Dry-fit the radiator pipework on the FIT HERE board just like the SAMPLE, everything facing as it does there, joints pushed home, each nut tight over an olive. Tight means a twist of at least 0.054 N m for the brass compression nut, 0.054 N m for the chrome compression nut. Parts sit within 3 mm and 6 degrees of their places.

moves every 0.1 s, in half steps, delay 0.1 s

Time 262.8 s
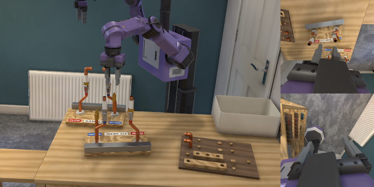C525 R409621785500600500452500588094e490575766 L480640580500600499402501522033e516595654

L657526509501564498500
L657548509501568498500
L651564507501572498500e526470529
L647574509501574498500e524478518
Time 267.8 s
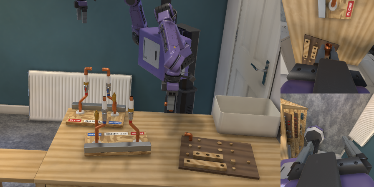C525 R409621786500600500452500588094e490575766 L540668584500600499500501600019e534580660

L364410496502484501500e468512523
L356420496502486501500e466518509
L351436497500488500500
L351454497500490500500
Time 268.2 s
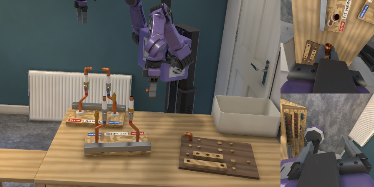C525 R409621786500600500452500588094e490576766 L518653583500600500491500600019e528581665

L372476498502492501500
L404494499
L444502498
hold
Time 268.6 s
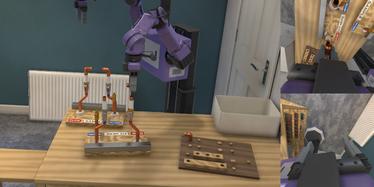C525 R409621786500600500452500588094e490576766 L498649583501600500487500599019e524585663

hold
hold
hold
hold
L503508502
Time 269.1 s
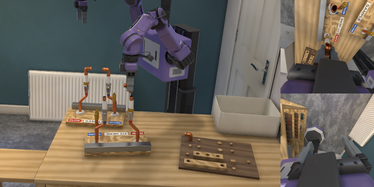C525 R409621786500600500452500588094e490576766 L496649583500600500487500599019e523586662

L508514506
L508520506
L505524504
L502526501e486508505
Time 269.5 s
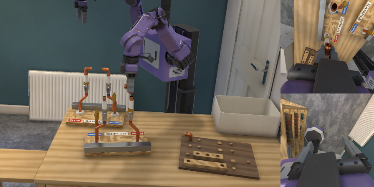C525 R409621786500600500452500588094e490576766 L497651583500600500487500599019e523585663

L501528498
L501530498
L501532498
L503524500
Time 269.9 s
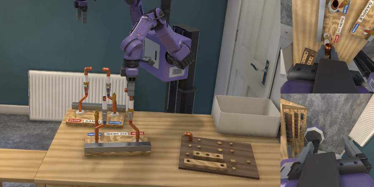C525 R409621786500600500452500588094e490575766 L497655583500600500487500599019e521587663

hold
hold
hold
hold
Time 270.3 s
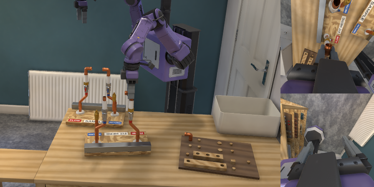C525 R409621786500600500452500588094e490575766 L497658583500600500487500599019e520587662

L500502500500500500514
hold
L500502500
hold
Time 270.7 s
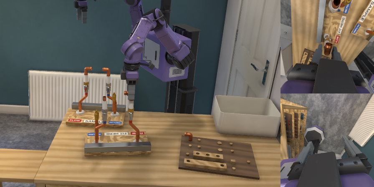C525 R409621786500600500452500588094e490575766 L497658583500600500486500599033e520587663

L500498500
L500488500
L500474500
L500446500
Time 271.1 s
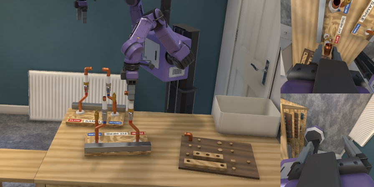C525 R409621786500600500452500588094e490575766 L497658583500600500487500599033e520587663

L504420501
L519396504500502500500e531476508
L543388509500504500500
L580404519500506500500
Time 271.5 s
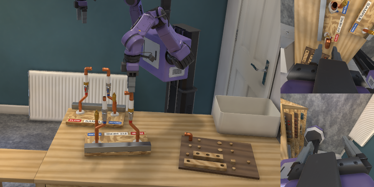C525 R409621786500600500452500588094e490575766 L498647583500600500487500599033e524584663

L614434527500508500500
L638476532501510498500e549462551
L649514533501512498500e542468551
L645548533501512498500e533478542
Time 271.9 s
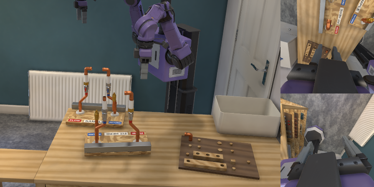C525 R409621786500600500452500588094e490575766 L517634588500600500492500600033e534577671

L638572532501514498500e531482533
L627592530501514498500e509494519
L619604528501514498500e496500505
L610616526498514499500e493504490
